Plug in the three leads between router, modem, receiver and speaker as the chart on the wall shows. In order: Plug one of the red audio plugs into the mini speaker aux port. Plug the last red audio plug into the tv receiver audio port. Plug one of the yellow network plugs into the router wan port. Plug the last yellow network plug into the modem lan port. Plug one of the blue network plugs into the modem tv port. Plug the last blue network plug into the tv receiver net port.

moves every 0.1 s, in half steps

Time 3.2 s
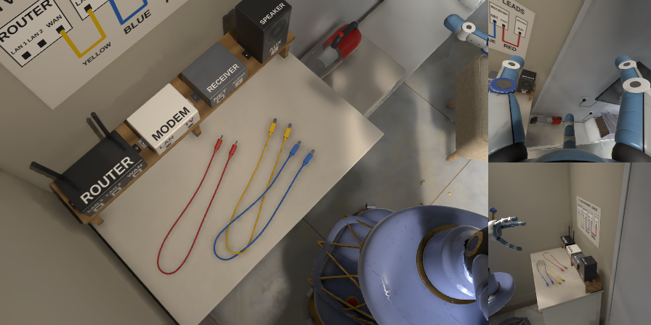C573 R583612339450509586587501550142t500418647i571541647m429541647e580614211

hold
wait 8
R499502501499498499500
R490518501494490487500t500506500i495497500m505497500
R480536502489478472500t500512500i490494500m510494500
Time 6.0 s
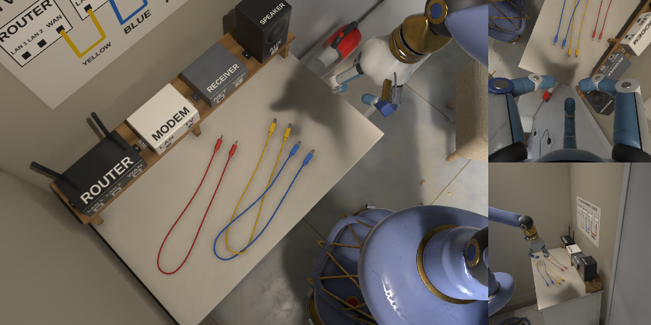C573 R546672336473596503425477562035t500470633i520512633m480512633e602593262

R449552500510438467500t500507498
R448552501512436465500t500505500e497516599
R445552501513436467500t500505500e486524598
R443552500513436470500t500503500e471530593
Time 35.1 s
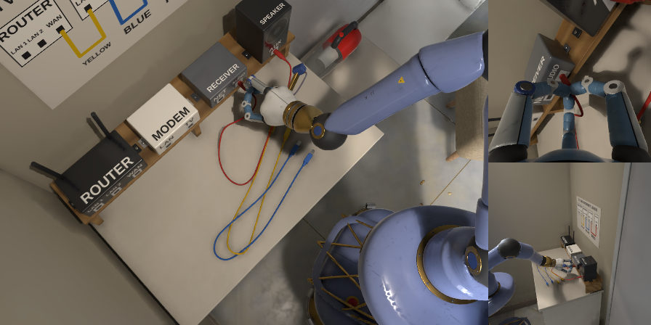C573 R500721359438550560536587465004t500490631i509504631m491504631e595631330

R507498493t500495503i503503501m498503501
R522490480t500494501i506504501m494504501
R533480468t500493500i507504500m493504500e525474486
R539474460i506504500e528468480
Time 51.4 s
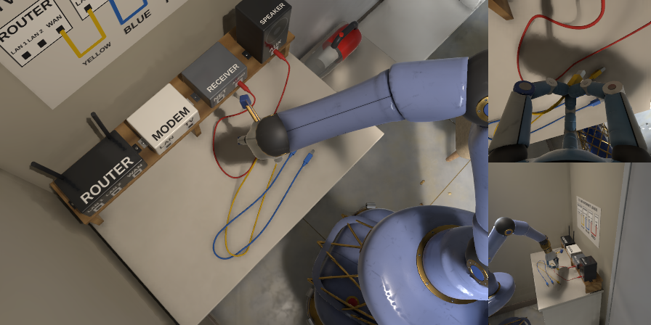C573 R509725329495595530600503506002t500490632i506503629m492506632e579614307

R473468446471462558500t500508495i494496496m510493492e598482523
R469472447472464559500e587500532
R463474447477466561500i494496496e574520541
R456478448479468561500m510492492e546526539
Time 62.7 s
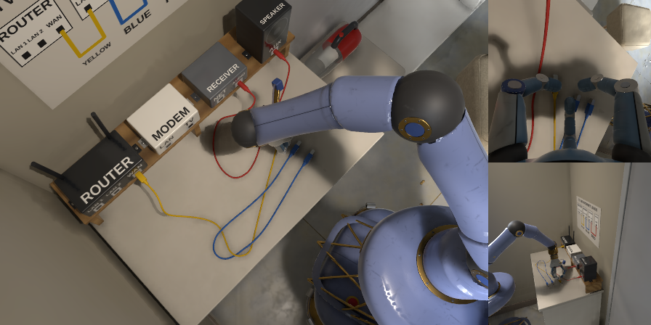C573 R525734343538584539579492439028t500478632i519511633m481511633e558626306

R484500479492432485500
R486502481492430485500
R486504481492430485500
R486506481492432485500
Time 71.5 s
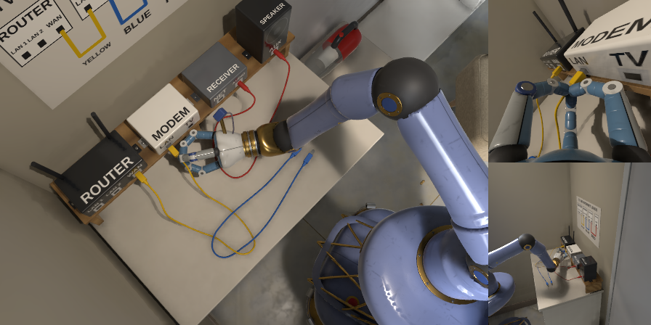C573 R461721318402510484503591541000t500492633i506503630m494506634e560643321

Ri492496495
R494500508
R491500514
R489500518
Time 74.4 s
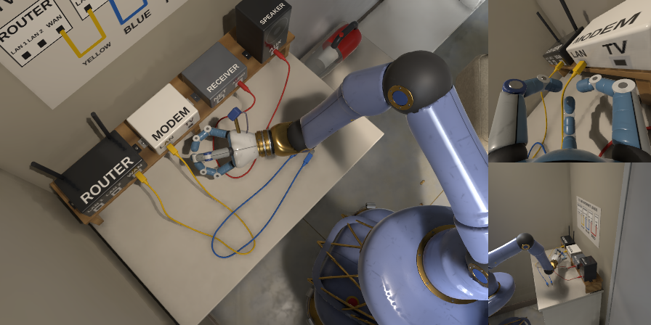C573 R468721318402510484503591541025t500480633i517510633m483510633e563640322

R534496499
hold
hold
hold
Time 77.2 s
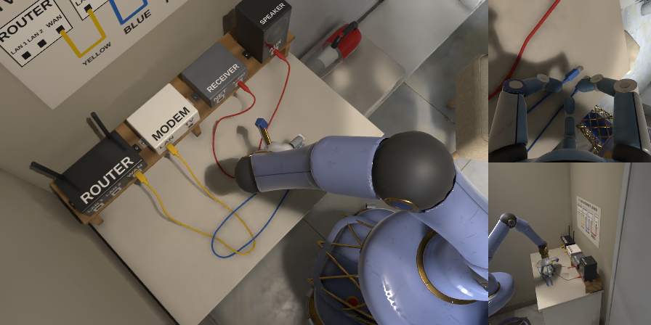C573 R526739325537584540592473472025t500480633i518511632m482510633e549620283

R521544524500502500500t500502500i498499500m502499500
R513538512500502500500t500502499i497498499m503498499
R505524506t500505498i494497497m506496497
R501512501t500500501i500500501m500500501
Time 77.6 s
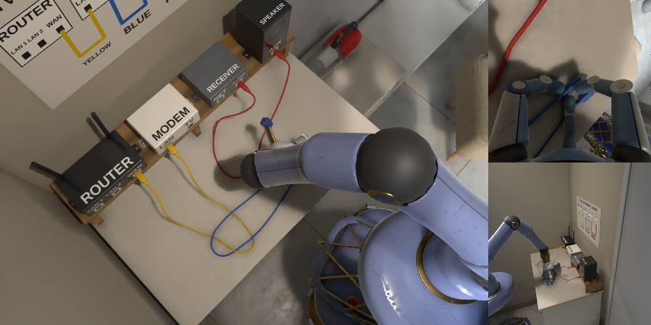C573 R529745327538584539592473471018t500483632i515509631m485509632e546625285

Rt500498501m498501501
Rm496501502
R501502501
Rt500498501m496501502
Rt500502501i497498500m499499502
R500504500t500501500i498499499m500499501
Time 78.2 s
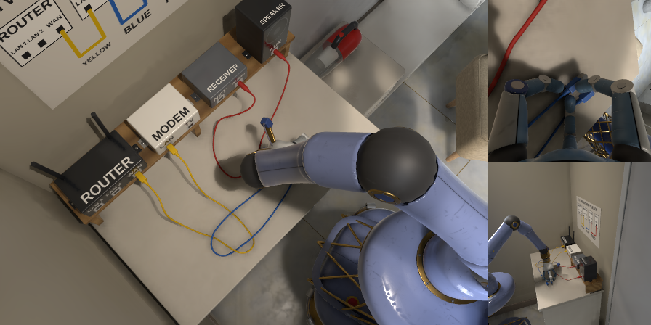C573 R528745327537584539592473471020t500482633i516509633m486509632e546625286

R500506500t500504498i495497497m503497498
Rt500504498i495497497m504497498
Rm503497498
hold
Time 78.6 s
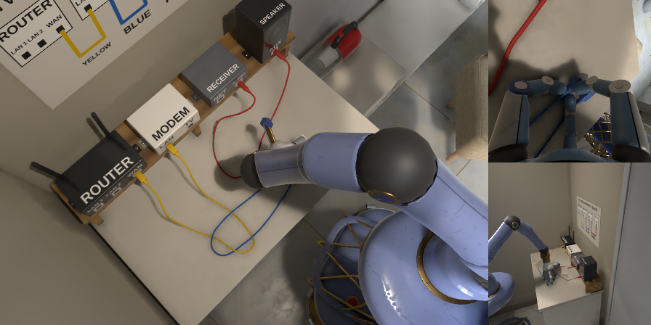C573 R528746327537584539592473471013t500486631i513507631m489508631e546625286

Rt500501500
Rm501498500
Rt500501500
Ri497498500m501498500
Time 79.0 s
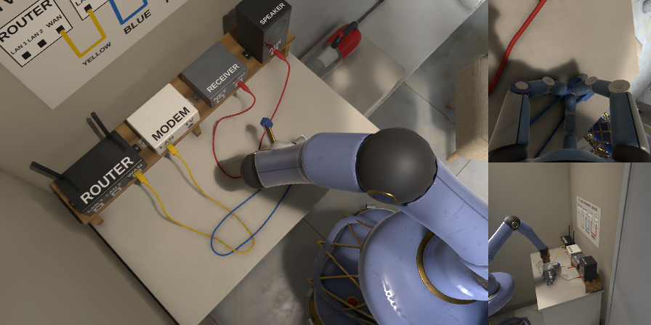C573 R528746327537584539592473471011t500487631i512507630m490508630e546625286

Rt500501500
Ri497498500m501498500
Rt500501500
Ri496498500
Rm501498499
Rt500501499
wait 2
R500504500
R500502500
R500500500
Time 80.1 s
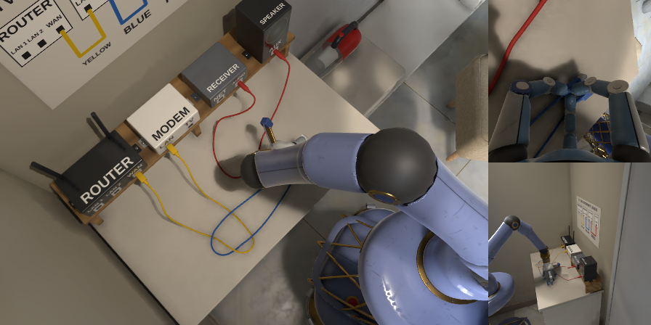C573 R529745327537584540592473471009t500488631i511507631m490507631e546625285

R500500500m502498499
R500496500t500502499
R500492500i497498499
R500482500t500503499i497498498m503497498
R500472500i497498499m504497498
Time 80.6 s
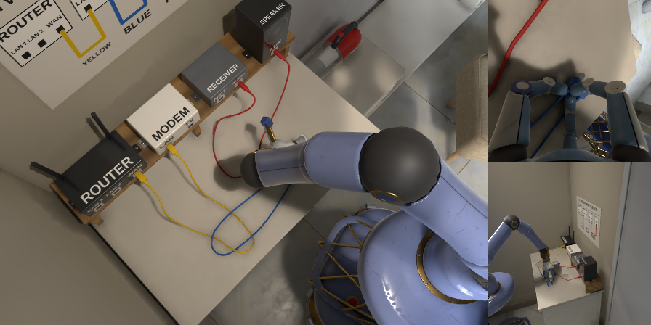C573 R529743327537584540592473471007t500488631i508505630m490507631e547623285

R500472500i498499499m503497498
R500476500t500503499
R500486500t500504498i498499499m505496497
Rt500502498i500500501m502497498
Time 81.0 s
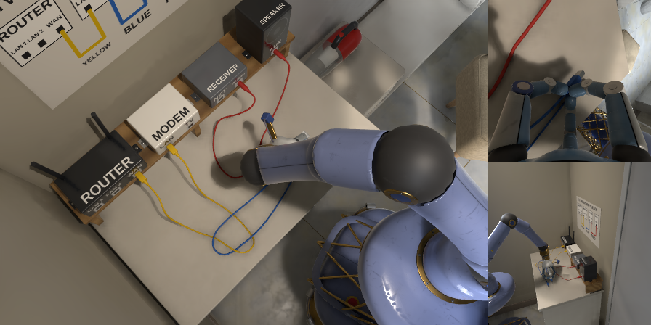C573 R529739327537584540592473471004t500489632i506504629m491507631e550620285

Rt500503498i499499500m503497498
Rt500503499
hold
Rt500503499m503497498
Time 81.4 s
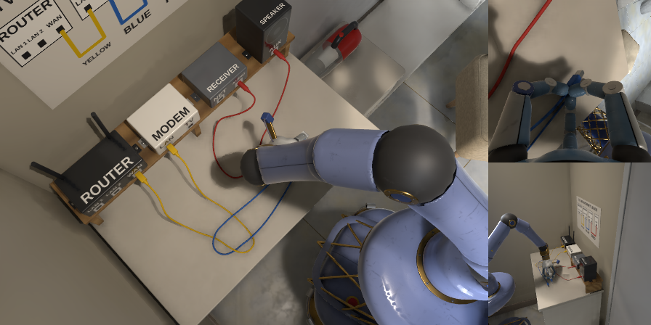C573 R529739327537584539592473471003t500489632i506503629m492506631e550620285

R500498500
R500490500t500504498i498499499m505496497
R500482500t500505497i497498498m506495496
R500478500i496498498m506495495
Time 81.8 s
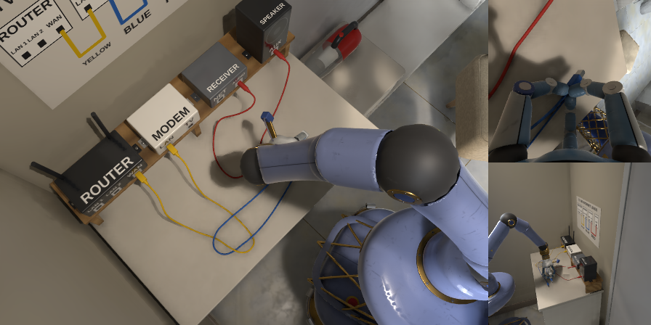C573 R528737327537584540592473471002t500490632i506503629m492506632e551619284

R500480500t500505497m507495495
R500488500
Ri496498498
hold
hold
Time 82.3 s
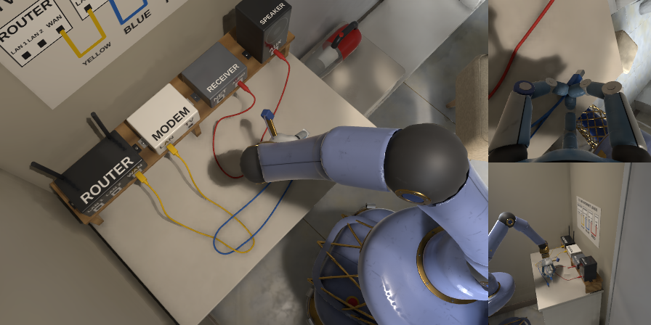C573 R528734327537584539592473471002t500490632i505503630m492506632e552618284

R482484498495492510500
R465470494490482522500
R454468493485472537500t500506496i495497497m508494494
R450476491480464547500t500507496i494497496m509493493
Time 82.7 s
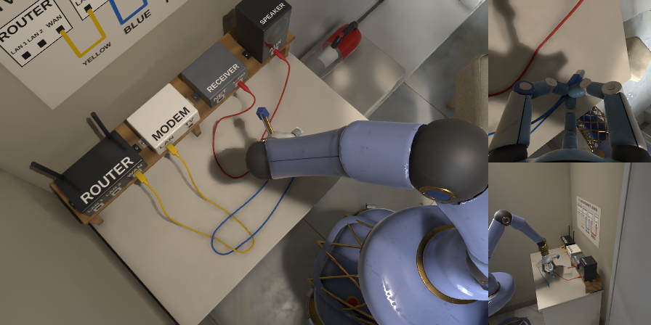C573 R522730326520591537598485483002t500490632i505503630m492506632e559612284

R450480491481460554500t500508495i493496495m510493492
R450484491484460560500
R452486492486462563500t500508494i493496495m511492491
R456488493489464566500
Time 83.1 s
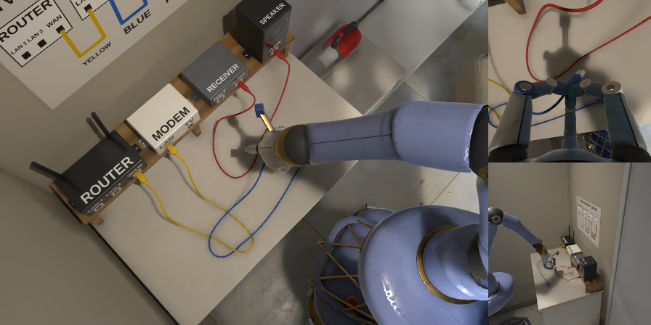C573 R511727324479594528598520508001t500490633i505503630m492506633e573605287

R456488493493466568500e532502539
R455490492496466571500e510518550
R454492493499470571500e489536563
R454492493502474571500e474556579
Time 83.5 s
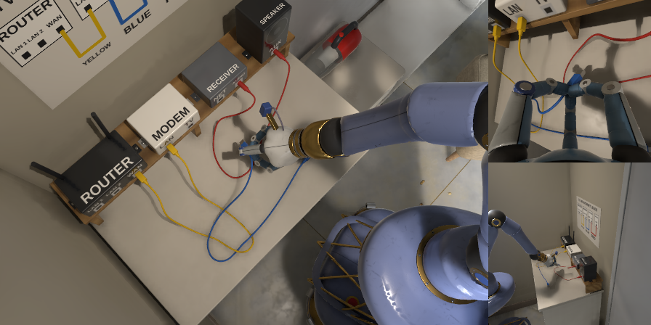C573 R499723322428569512569566530001t500490632i505503630m492506633e575608296

R449494497506478573500e465578593
R446496503506482573500
R443498508506486570500
R442500516508490563500
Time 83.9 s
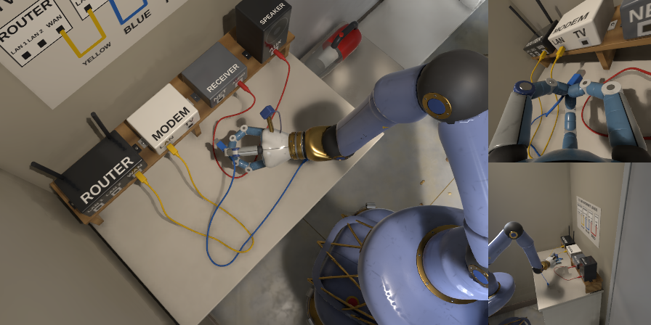C573 R486721322403526502525588540001t500490632i505503630m492506633e568626314

R451504523505494541500
R460506525502498520500
R475504517501500507500
hold
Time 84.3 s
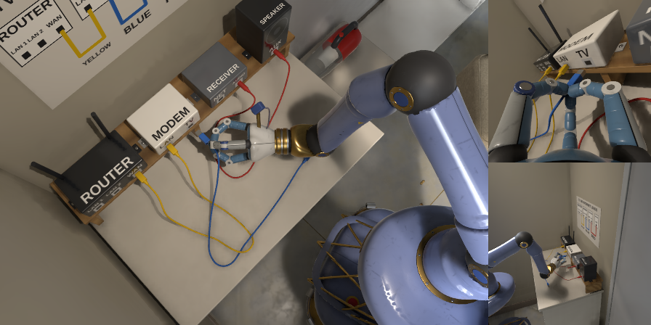C573 R478721327400508500507590543001t500490632i505503630m492506633e563639321

Rt500506496i495497497m507494494
hold
R501500501
R500498508503500500500
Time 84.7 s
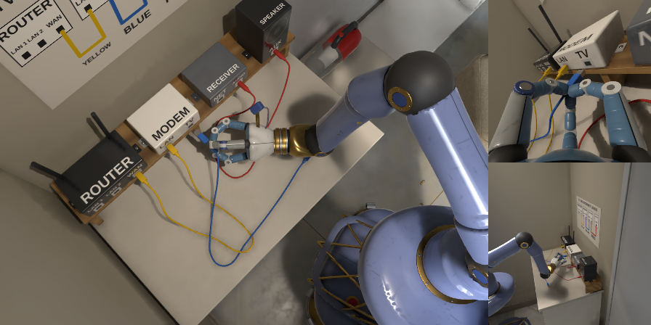C573 R477721327400507500507590543001t500490633i505503630m492506633e563639321

R496496514506500498500
R493496517507500496500
R492496515507498496500
R491500508506500498500
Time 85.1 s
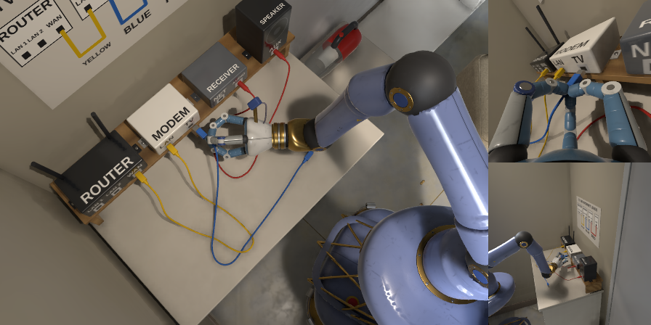C573 R476720330400509500508588547001t500490633i505503630m492506633e563638321

R489504502
R489506499
R492506500
R493504501
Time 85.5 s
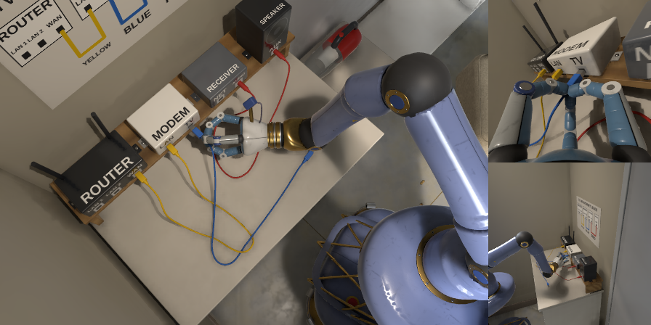C573 R474721330400509501509587548001t500490633i505503630m492506633e562639320

R494500502
R495498507
R495498510t500507496m509493493
R495498510t500508495i494496496m510493492
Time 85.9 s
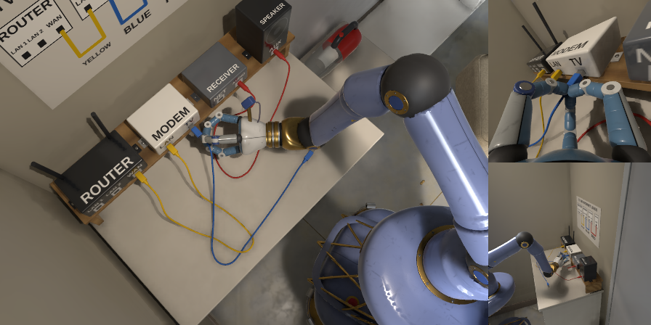C573 R473721331400510501509587548001t500490633i505503630m492506633e562639320

Rt500509494i493496495m511492491
hold
hold
R495500507
R492500512
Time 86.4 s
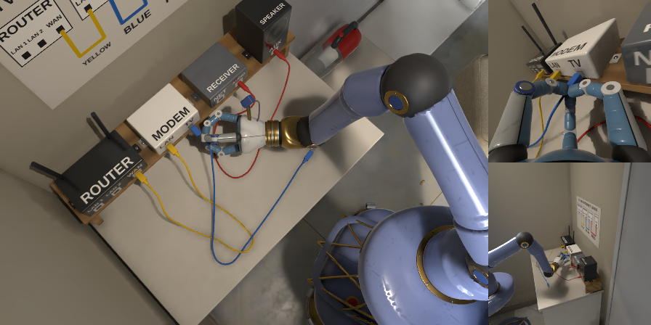C573 R473721331400510500509587548001t500490633i505503630m492506633e562639320

R488498516500500500500
R486498520
R485498522
R488500519
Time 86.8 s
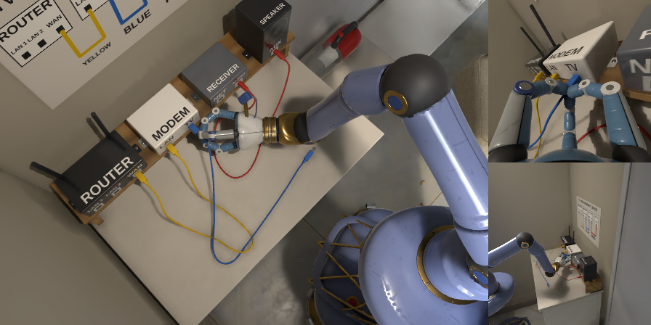C573 R471721333400510500508587548001t500490633i504502629m491505633e562640321

R485500516
R485502513
hold
R489500512
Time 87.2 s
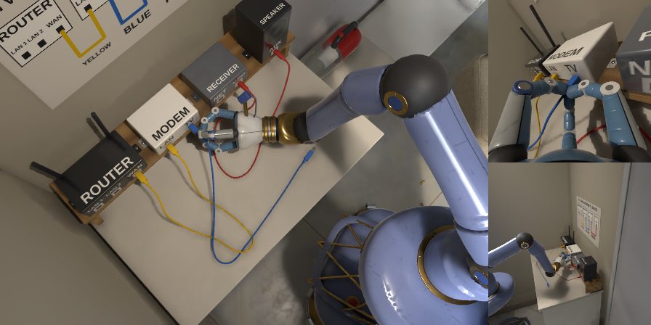C573 R471721333400509500508587548001t500489632i503502629m490505633e562640321

R495500507
R501500499
R505500493
R508502491
